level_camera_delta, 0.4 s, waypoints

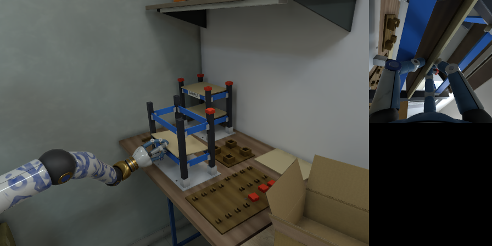R -118 508 980, 81 -25 54, -17 -97 -19, 4, tips 0 -21 143, 5 -1 145, -5 -1 145. Base. Camera 649, -3 40 92, 100 7 0

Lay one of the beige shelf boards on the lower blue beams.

R506502504491499501523t500519490i468485470m533485469 B500500500
